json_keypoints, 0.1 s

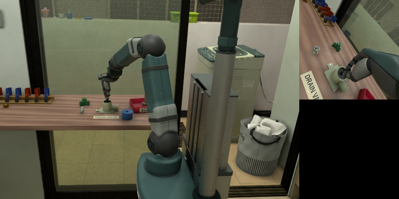R 285 -518 85, 0 0 -100, 38 -93 0, 0, tips 15 36 124, 16 57 124, 6 45 62. Base. Camera 218 878 622, -11 -92 -37, -99 10 4
{"arm": {"points": [285.4, -517.5, 204.7, 281.5, -508.6, 84.7, 289.1, -527.2, 84.8], "thumb": [15.4, 36.0, 123.8], "index": [16.2, 57.2, 124.4], "middle": [6.5, 44.9, 62.3]}, "base": [0.0, 0.0, 0.000]}

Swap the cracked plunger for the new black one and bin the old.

{"arm": {"points": [285.5, -517.9, 201.7, 280.9, -507.3, 81.7, 289.5, -528.5, 81.7], "thumb": [15.4, 32.9, 123.8], "index": [16.3, 60.2, 124.4], "middle": [6.5, 44.9, 62.2]}, "base": [0.1, 0.0, 0.000]}
